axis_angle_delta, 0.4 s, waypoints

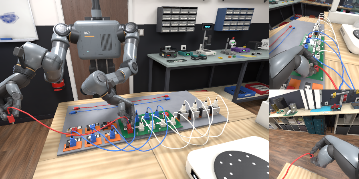R 721 -271 182, 64 27 -72, 12 -96 -25, 0, tips 13 35 123, 24 57 125, 6 45 64, -14 43 56. L 667 110 52, 63 11 -77, 48 -83 27, 0, tips 8 -36 123, 24 -53 124, 6 -45 63, -14 -43 56. Base. Camera 1190 36 444, -90 17 -41, 19 98 -1

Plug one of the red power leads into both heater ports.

right position: 0.1 0.0 -0.1; rotation: -0.17 0.99 0.01 0.1; thumb: 0.4 1.2 -0.4; index: -0.1 -1.3 -0.5; middle: 0.0 0.0 0.0; ring: 0.0 -0.1 0.0
left position: 0.0 0.0 -0.1; rotation: -0.04 0.99 0.10 0.3; gripper: 0.8; thumb: 0.9 0.8 0.1; index: 0.1 -1.2 0.1; middle: 0.0 0.0 1.0; ring: 0.0 0.2 1.0
base: 0.0 0.0 0.0
